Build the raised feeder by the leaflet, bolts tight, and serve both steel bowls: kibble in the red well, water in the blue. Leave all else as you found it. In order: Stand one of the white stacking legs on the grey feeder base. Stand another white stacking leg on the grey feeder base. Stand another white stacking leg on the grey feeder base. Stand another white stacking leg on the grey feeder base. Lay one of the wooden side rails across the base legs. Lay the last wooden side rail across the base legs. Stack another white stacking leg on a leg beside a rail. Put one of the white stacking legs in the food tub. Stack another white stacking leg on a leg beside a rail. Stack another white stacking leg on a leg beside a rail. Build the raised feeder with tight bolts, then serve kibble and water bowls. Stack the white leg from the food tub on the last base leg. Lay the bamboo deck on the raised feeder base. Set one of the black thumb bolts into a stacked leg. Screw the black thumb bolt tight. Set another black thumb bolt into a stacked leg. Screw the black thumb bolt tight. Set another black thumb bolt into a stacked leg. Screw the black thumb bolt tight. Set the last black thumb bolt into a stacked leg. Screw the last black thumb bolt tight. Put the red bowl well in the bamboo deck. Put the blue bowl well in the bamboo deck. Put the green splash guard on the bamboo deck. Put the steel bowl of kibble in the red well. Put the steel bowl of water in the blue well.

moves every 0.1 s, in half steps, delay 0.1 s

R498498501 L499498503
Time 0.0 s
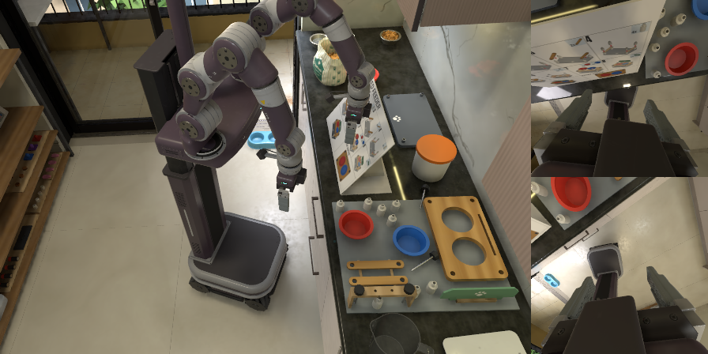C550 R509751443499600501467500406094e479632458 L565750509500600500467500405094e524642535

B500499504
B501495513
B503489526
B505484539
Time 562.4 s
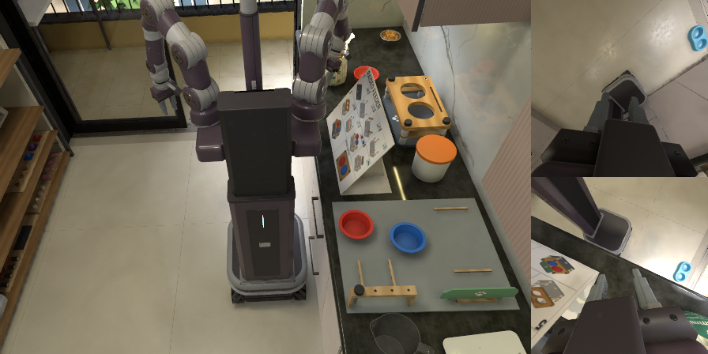C550 R546781611466590473438500579046e550673588 L390787586500600500574500567036e409665567

R500502496500496500500
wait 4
R501500498
hold
hold
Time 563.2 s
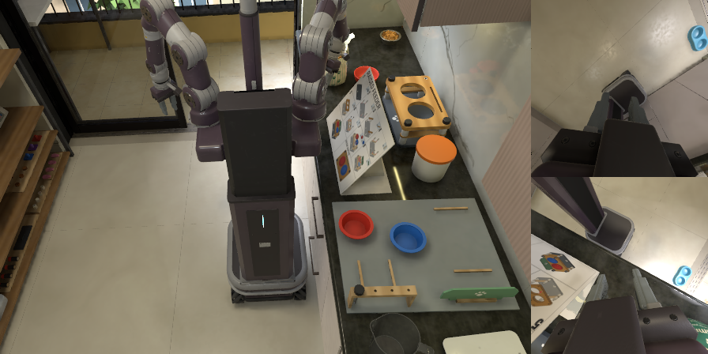C550 R546782611467590472436500576046e549674588 L390787586500600500574500567036e409665567

hold
R501496498 L501496498
R501486498e502488501 L501486498e499486502
R501472498e502474501 L501472498e499474502
R501468498e501468503 L499468497e498468504
R499476497e501476503 L499476497e499476502
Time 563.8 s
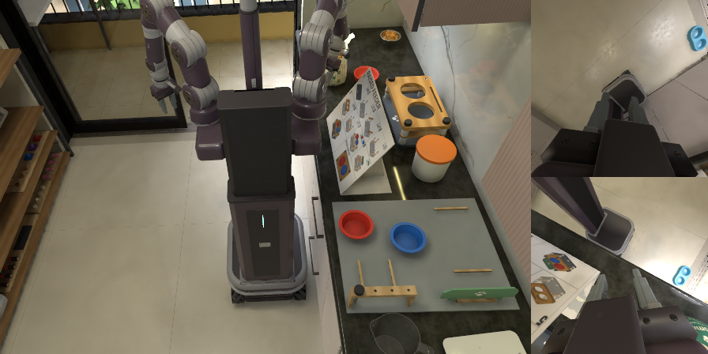C550 R546779611467590472436500577046e549671588 L390784586500600500574500567036e409662567

hold
hold
hold
hold
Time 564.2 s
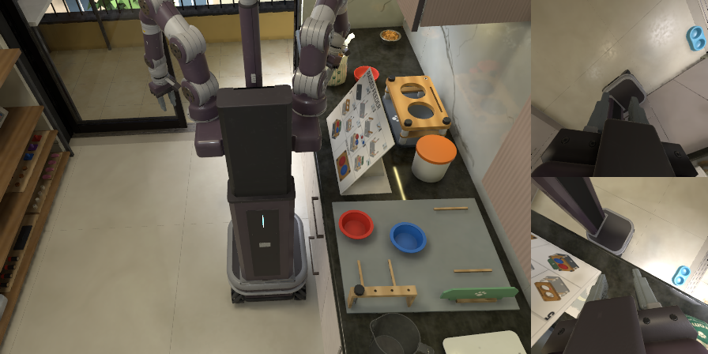C550 R546776611467590472436500576046e549668589 L390781586500600500574500567036e409659568

R501498498
B499500500
B496500500
L501498498 B491500500
B485500500
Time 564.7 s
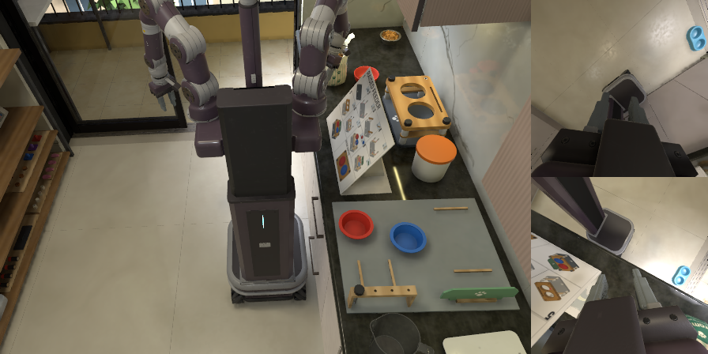C550 R546776610467590472436500577046e549668588 L390781585500600500574500567036e409659567

B479500500
B473500500
B468500500
B463500500
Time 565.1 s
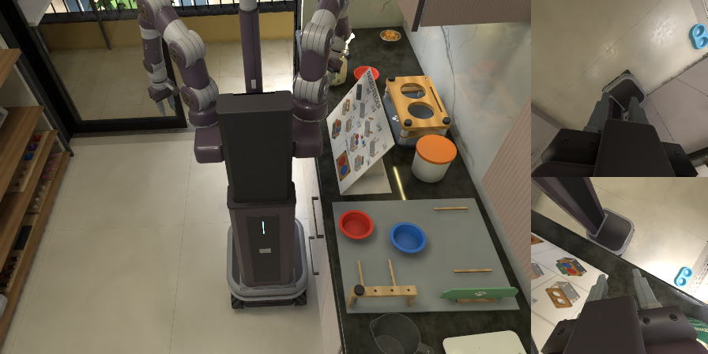C550 R546776602467590472436500576046e550668579 L390781577500600500574500567036e409659558

B458500499
B453500499
B448500500
B444500500
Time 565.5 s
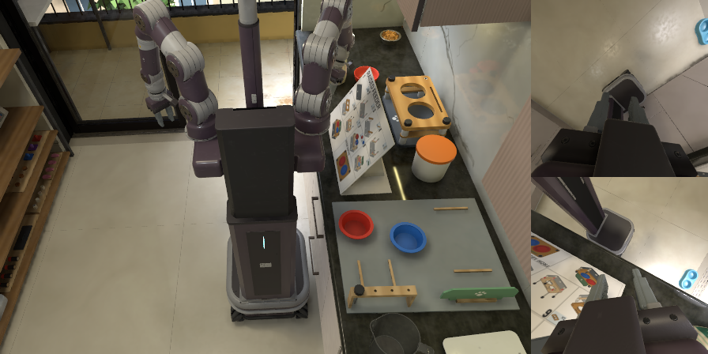C550 R547776584467590472436500577046e550668562 L391781560500600500575500567036e410659541

B441500500
B438500499
B434500499
B431500500
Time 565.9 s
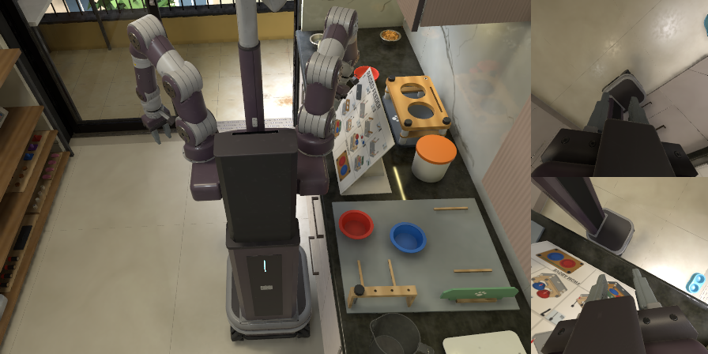C550 R548776559467590472436500577046e551668537 L391781535500600500575500567036e411659516

B429500500
B427500500
B425500499
B424500499
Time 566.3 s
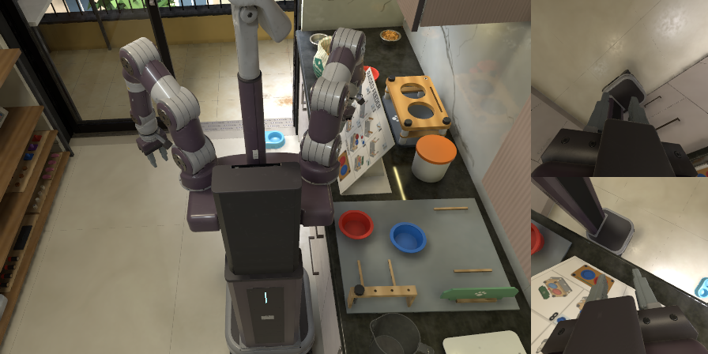C550 R549776529467590472436500577046e552668507 L392781505500600500575500567036e412659487

B424500500
B424499500
B424499499
B425500499
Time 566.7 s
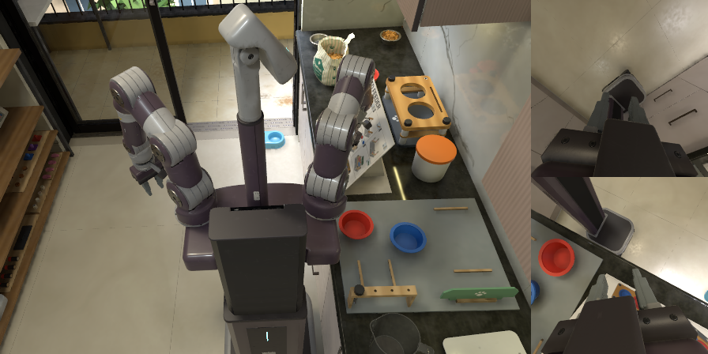C550 R550776497467590472436500577046e553668475 L393781473500600500575500567036e413659455

B426500500
B427500500
B429500500
B431500499
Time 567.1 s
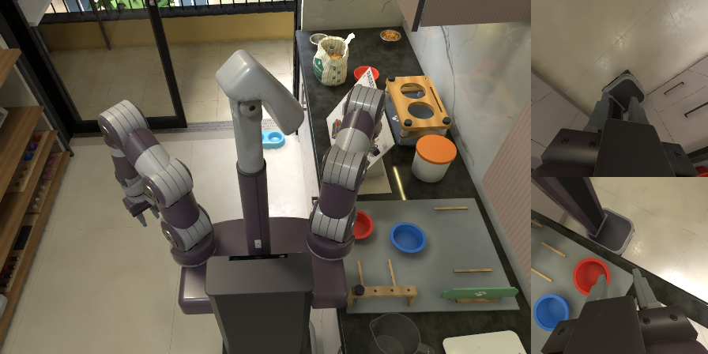C550 R551776465467590472436500577046e554668443 L395781441500600500575500566036e414659423

B434500499
B438500500
B441500500
B445500500
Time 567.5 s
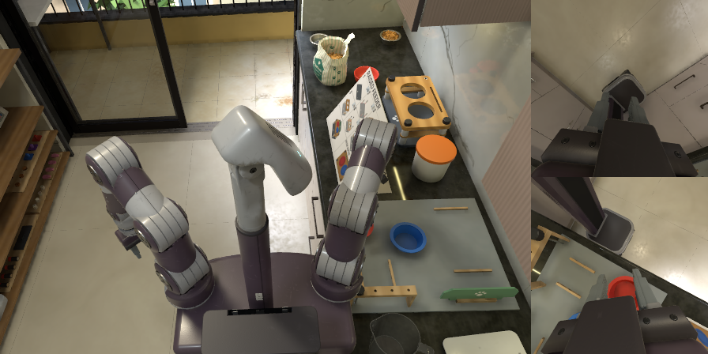C550 R552776437467590473436500577046e555668415 L395781413500600500575500566036e415659395

B450500499
B454500500
B458500500
B463500500
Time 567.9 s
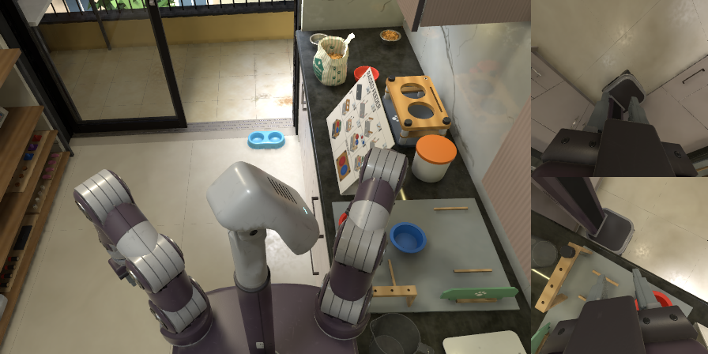C550 R553776415467590473436500577046e556668393 L396781391500600500575500566036e415659373

B469500499
B474500500
B480500500
B485500500
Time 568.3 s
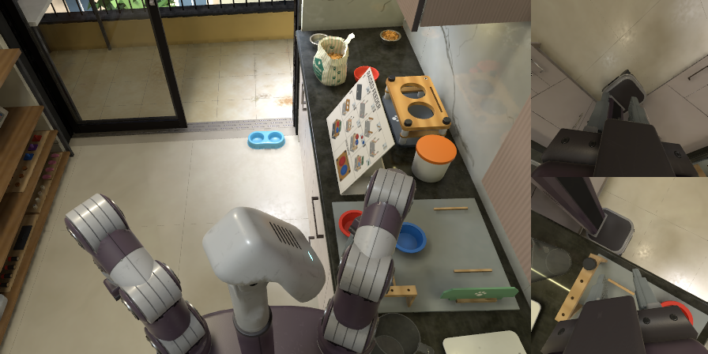C550 R553776401467590473436500577046e556668379 L396781378500600500575500566036e416659360

B491500500
hold
hold
R502500501
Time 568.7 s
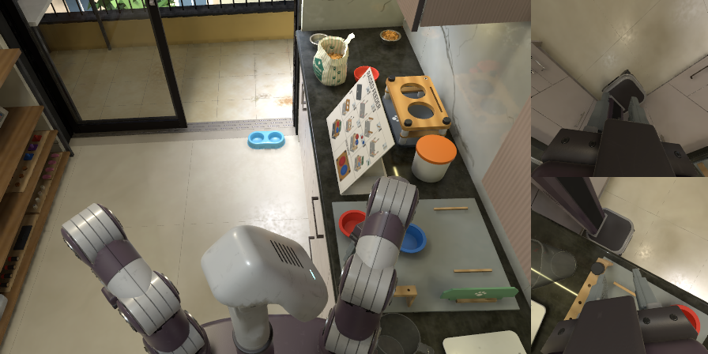C550 R553776397467590473436500577046e556668375 L397781373500600500575500566036e416659355

R507498490500504500500
R514498475500508500500
R524496458500514500500
R530496450500516500500
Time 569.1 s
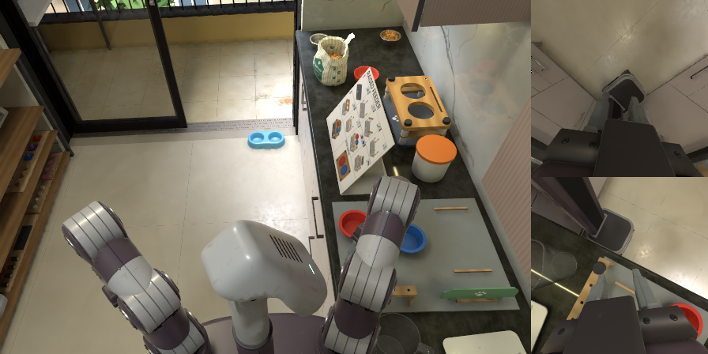C550 R555776395466590473439500579046e557668374 L396781374500600500575500566036e416659355

R526498459499514502500
R516498475500510500500
R509498486
hold
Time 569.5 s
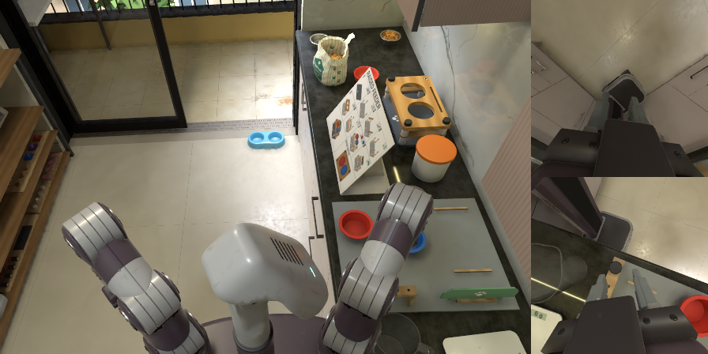C550 R560776387463590477447499585046e561666368 L397781374500600500575500566036e416659355

hold
hold
R493512490
R485526484497500501500
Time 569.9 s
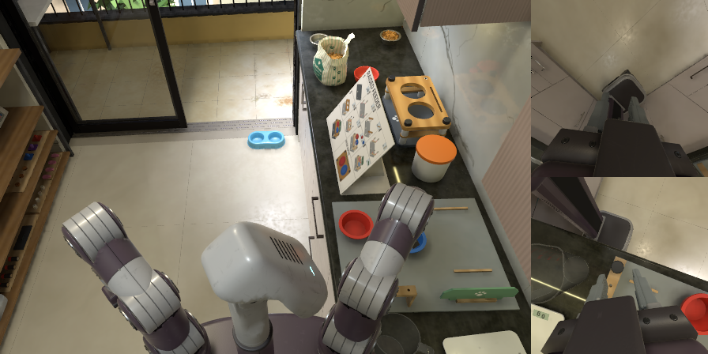C550 R560776387463590477447500585046e561666368 L397781374500600500575500566036e416659355

R481538480
R480540482
R483538485
R487530490
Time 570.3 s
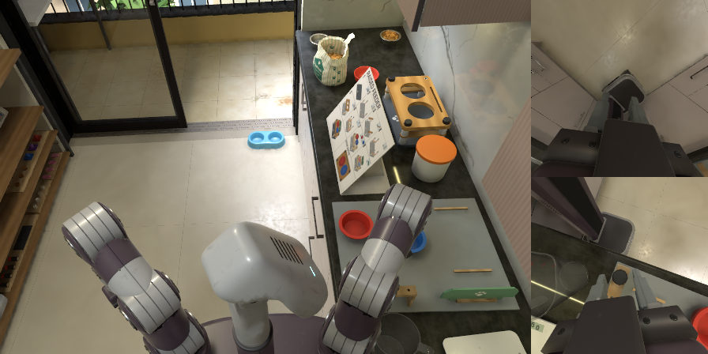C550 R556784383463590476447501585046e562669371 L397781374500600500575500566036e416659355

R494516495
hold
hold
R499498497500500500460
R499498497500500500460
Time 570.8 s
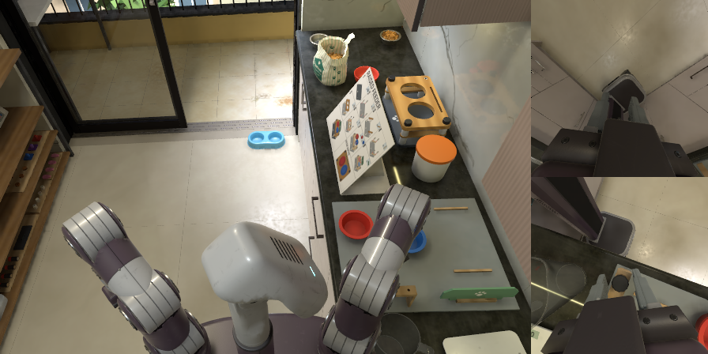C550 R555787382463590476447501585046e562672372 L397781374500600500575500566036e416659355

R501498498500500500462
hold
hold
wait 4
R500480500
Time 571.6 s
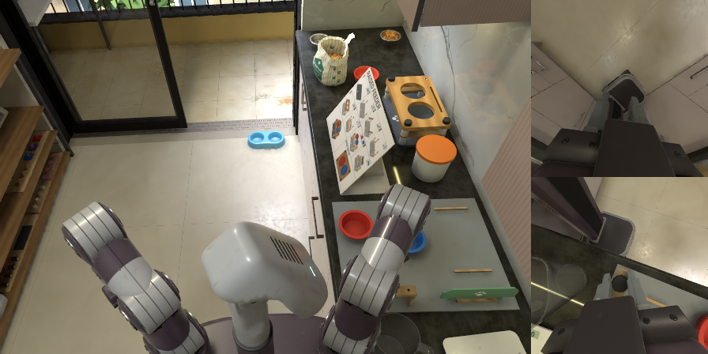C550 R555787382463590476447501585028e562672372 L397781374500600500575500566036e416659355

R499458497
R499434497
R499420497
R499412497
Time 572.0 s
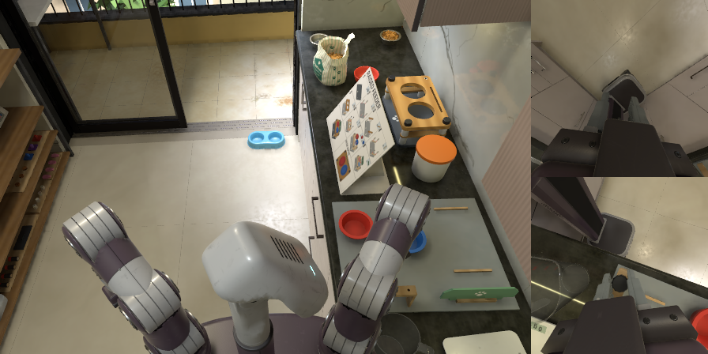C550 R555779382463590477447501585028e559666368 L397781374500600500575500566036e416659355

R504414497499504502500e480450462 Le501500498
R518436500498528504500
R535462501498556504500
R550478501498576504500
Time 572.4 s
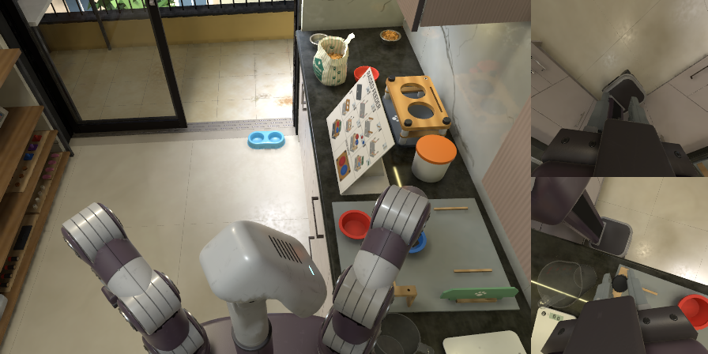C550 R556763382461590480454500589028e556656359 L396781374500600500575500566036e416659355

R557482500498584504500
R559484501498586504500
R560484504501584503500
R560480504501586503500
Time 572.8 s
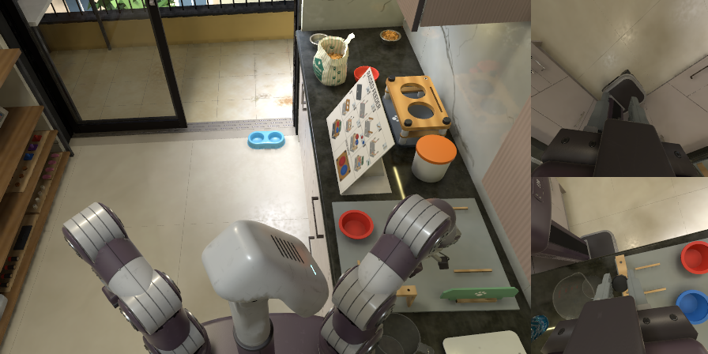C550 R567759383453588505512501599028e561655351 L397781374500600500575500566036e416659355

R563478503501590503500
R567476503502590501500
R570476502504588502500
R572476501503588499500
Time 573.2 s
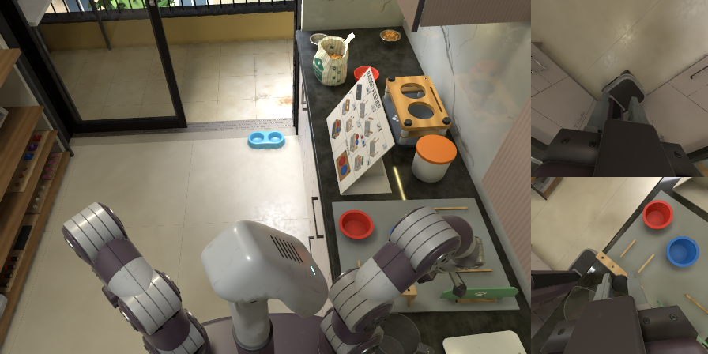C550 R581754384464587534570501572028e561653343 L397781374500600500575500566036e416659355

R576476498499588493500
R578476494489586481500
R580476489481584474500
R578474488484582473500
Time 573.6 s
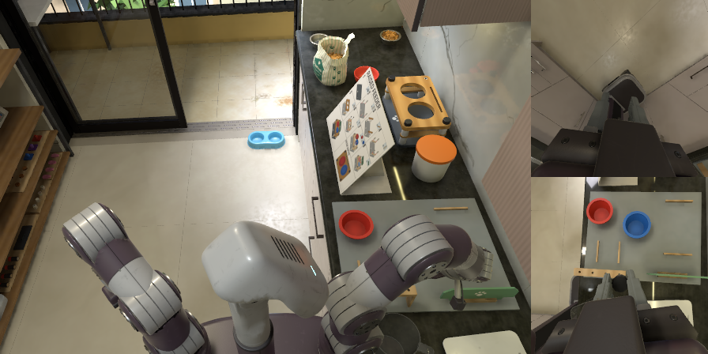C550 R597750384496589546599497515028e554650339 L397781374500600500575500566036e416659355

R578472490494582475500
R576472494508580482500
R575472495520578490500
R571472494528578497500
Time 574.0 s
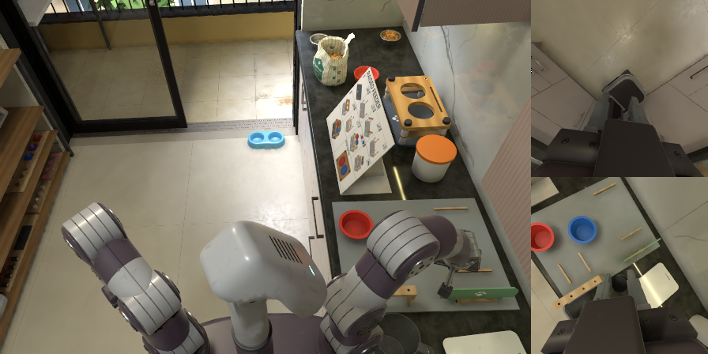C550 R614745382534589532588482457028e549646338 L396781374500600500575500566036e416659355

R567474494532574502500
R551480495527558504500
R534486498518538504500
R516492499510520502500
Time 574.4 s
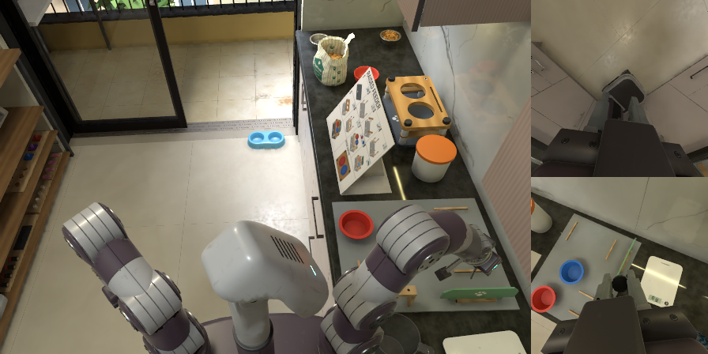C550 R627740381548583527555496416028e553645340 L397781374500600500575500566036e416659355

R505496498
R501498498501500498500
hold
hold
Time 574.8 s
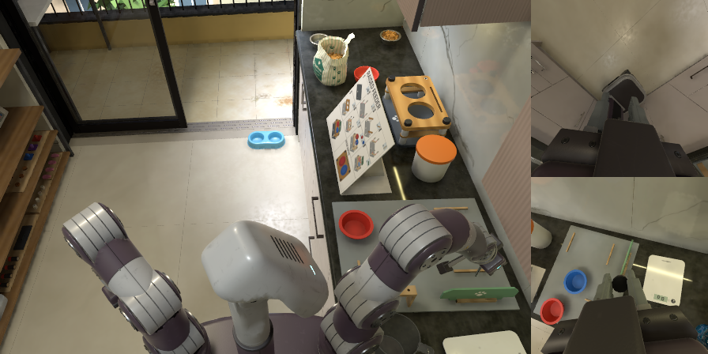C550 R629739381550583527547500412028e554646341 L397781374500600500575500566036e416659355

hold
B502500500
B506500500
B511500500
R498500504 B516500500
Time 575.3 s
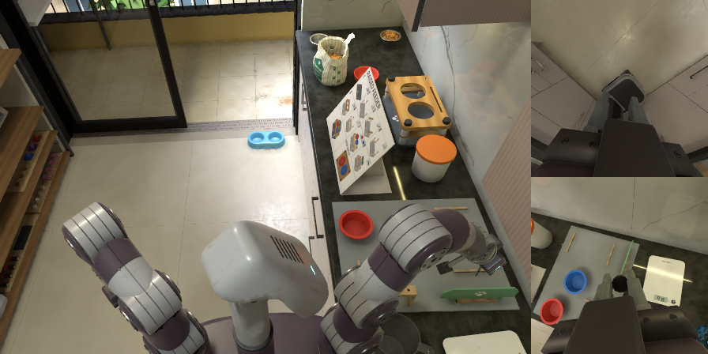C550 R629739381550582527547500412028e554646342 L397781374500600501575500566036e416659356

B521500500
B525500500
B530500500
B534500500
